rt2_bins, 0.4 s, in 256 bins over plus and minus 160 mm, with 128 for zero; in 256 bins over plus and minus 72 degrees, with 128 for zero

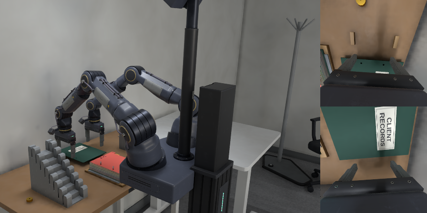R 617 -92 50, -1 0 -100, 100 2 -1, 100. L 614 112 51, 0 0 -100, 100 1 0, 100. Base. Camera -647 1079 746, 55 -79 -27, -81 -58 4

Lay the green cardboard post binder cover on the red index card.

0 127 134 111 128 128 128 24 128 122 111 128 128 129 24 128 128 128
